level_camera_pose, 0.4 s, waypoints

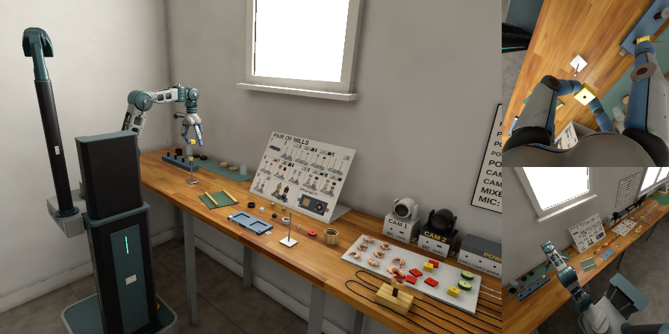R -324 459 1769, 0 100 0, 82 0 57, 24, tips 0 -23 157, 109 0 150, 0 20 157, -107 0 150. Base. Camera 1558, 1 33 94, 100 -2 0
R419615692500600500582500557024t500500500i500500500m500500500r500500500 B500500500

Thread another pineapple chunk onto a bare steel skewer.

R419615692500600500582500557009t500504498m500494497 B594499493
